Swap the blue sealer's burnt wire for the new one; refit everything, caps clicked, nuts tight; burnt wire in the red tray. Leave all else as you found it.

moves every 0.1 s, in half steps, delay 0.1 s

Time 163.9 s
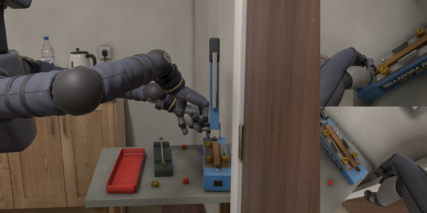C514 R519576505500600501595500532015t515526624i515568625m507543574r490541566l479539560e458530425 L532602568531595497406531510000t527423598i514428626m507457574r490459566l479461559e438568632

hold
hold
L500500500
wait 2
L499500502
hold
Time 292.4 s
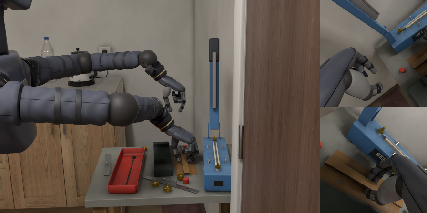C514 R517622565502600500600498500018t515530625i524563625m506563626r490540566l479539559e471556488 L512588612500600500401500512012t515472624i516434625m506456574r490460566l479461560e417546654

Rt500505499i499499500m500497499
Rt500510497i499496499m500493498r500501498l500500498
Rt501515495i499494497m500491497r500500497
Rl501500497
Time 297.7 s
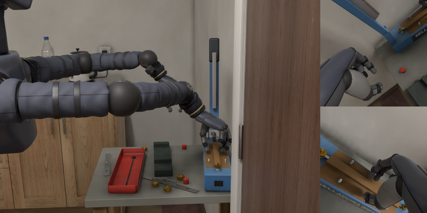C514 R541605547502600496600497491033t515521624i524569625m506569625r490541563l478539558e472547483 L512588612500600500401500512012t515472624i516434625m506456574r490460566l479461560e417546654

R408490517500496500500r500500502
R389504521500494500500
R385510524502494501500r500499501
R383514523502494501500t500501500
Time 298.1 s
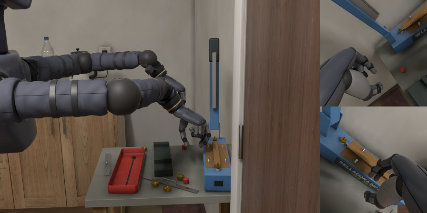C514 R525602550503600496600497495030t515524624i524569625m506569625r490541565l478539559e473545476 L512588612500600500401500512012t515472624i516434625m506456574r490460566l479461560e417546654

R383514523501494503500
R383514523501494503500
R383514525501494503500
R383514525501494503500
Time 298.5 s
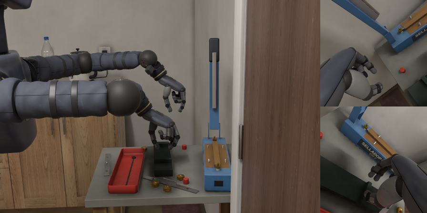C514 R496606556503600498600497500029t515525624i524569625m506569625r490540566l478539559e473545476 L512588612500600500401500512012t515472624i516434625m506456574r490460566l479461560e417546654

R383514523502494501500e495516540
R383514523500492500500e493524543
R383514523499492502500e490530550
R388512523501494503500e484550554
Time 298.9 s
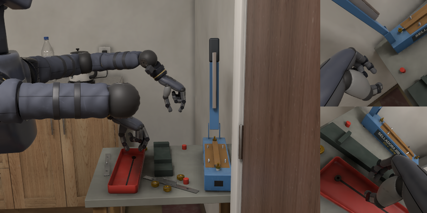C514 R470609561503600499600497505029t515525624i524569625m506569625r490540566l478539559e472549484 L512588612500600500401500512012t515472624i516434625m506456574r490460566l479461560e417546654

R395514522501494503500e481550555
R422518517e484534543
R452522509500498500500e485534528
R479514503e490528511
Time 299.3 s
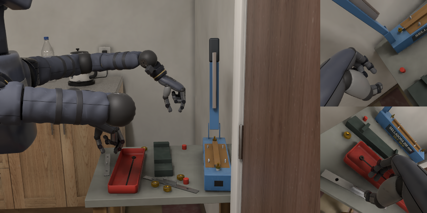C514 R451612565502600500600498508029t515525624i524569625m506569625r490540566l478539559e468558495 L512588612500600500401500512012t515472624i516434625m506456574r490460566l479461560e417546654

R493504501
R500500500
hold
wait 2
R502518501500498500500t500507500i500493500m500495500e496524494
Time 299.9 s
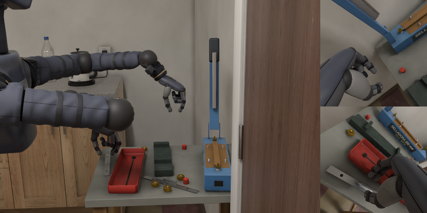C514 R448613566502600500600498509029t515525624i524569625m506569625r490540566l478539559e467562497 L512588612500600500401500512012t515472624i516434625m506456574r490460566l479461560e417546654

R502536501t500509500i500491500e492546490
R500536500t500503500i499496500m500495500e491544491
R500526500t500503500i499496500m500495500e492532494
R498514499t500503499m500498499
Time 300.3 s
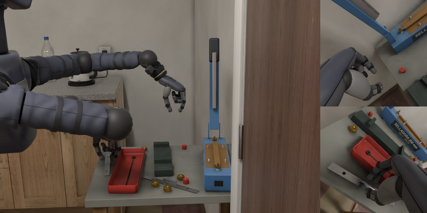C514 R449619566502600500600498510017t515531624i524562625m506564625r490540566l478539559e466569496 L512588612500600500401500512012t515472624i516434625m506456574r490460566l479461560e417546654

Rt502520493i499489497m499491496r500500498l501500499
R500500500t504537482i497481492m499483491r500500497l501500497
Rt506541475i496478489m499480489
Rt504529483i497483492m499486493r500500497
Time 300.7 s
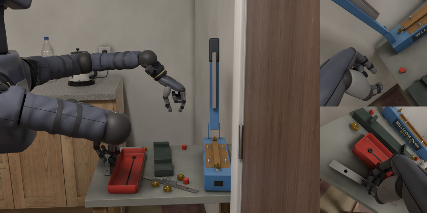C514 R448621566502600500600498510000t516543621i523556624m506557622r490540564l479539558e465571495 L512588612500600500401500512012t515472624i516434625m506456574r490460566l479461560e417546654

Rt503522489i497486494m500489495r500500497l501501498
Rt502515493i496490496m502493497l501501498
Rt501507498i499494498m501496499r500500497l500501498
Rt500505498m500497499l500500498
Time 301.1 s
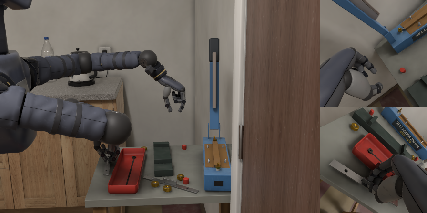C514 R448621566502600500600498510000t516543621i523557624m506557623r490540561l479540555e465571495 L512588612500600500401500512012t515472624i516434625m506456574r490460566l479461560e417546654

Rt500504499i499494498r500501497l500500498
R500498500t500507498i499492498m500496499l500501498
R500488500t500506498i499493498r500501498l500501498
R503472499t500507498i499494498m500497499r500501498
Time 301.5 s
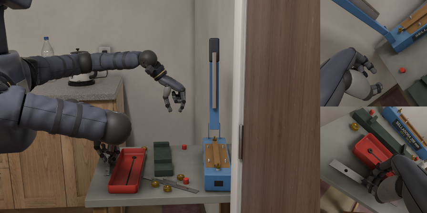C514 R448621566502600500600498510000t516541622i523556624m506556623r490541558l479540553e465571495 L512588612500600500401500512012t515472624i516434625m506456574r490460566l479461560e417546654

R508456497l500501499
R522446495i499495499r500501499
R556454488500504500500e517474468
R591470480500506500500r499501499e524458449
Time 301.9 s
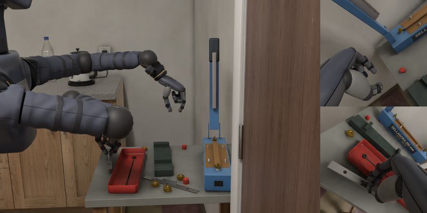C514 R451612566502600500600498510000t516541622i523555625m507556624r490542556l478542551e467566494 L512588612500600500401500512012t515472624i516434625m506456574r490460566l479461560e417546654

R606482476500506500500m499496499e526432444
R609486478500506500500e521428450
R607486479500506500500
R607486479500506500500
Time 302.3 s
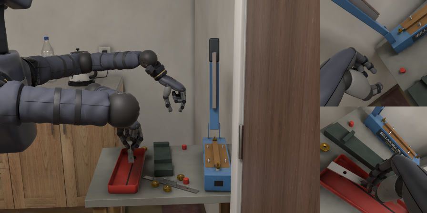C514 R470608562502600500600498506000t516541622i523555625m506556624r490543556l478542551e472554483 L512588612500600500401500512012t515472624i516434625m506456574r490460566l479461560e417546654

R609486478501508498500
R610486476501508498500
R608488477500506500500
R607488479500506500500
